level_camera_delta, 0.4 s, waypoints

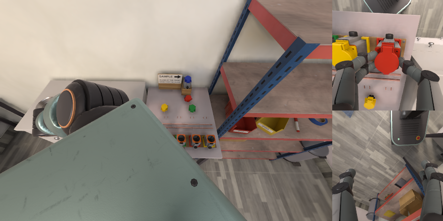R 262 696 -187, 1 100 0, -63 0 78, 126, tips 0 -75 146, 12 74 147, -12 74 147. L -88 706 264, 4 100 0, -100 4 2, 38, tips 0 27 145, 12 -27 146, -12 -28 147. Base. Head 51 57. Camera 795, 0 84 54, 100 0 0

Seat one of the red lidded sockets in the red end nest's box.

R500500500501500499500 L500500500500500501510t500505500i500494500m500495500 B501500500 E500500
